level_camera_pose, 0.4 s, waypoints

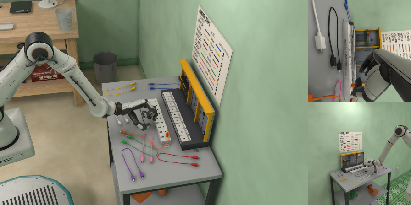R 46 1164 1188, 74 58 -34, 58 -28 76, 10, tips 24 44 154, 25 90 157, 9 61 105, -14 57 94, -31 55 85. Base. Camera 2033, 3 65 76, 100 -4 0
R512791547574558466558472576010t500500500i500500500m500500500r500500500l500500500 B500500500

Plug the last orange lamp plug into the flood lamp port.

R505793546568573504551449569010t500499500i501500500l501500499
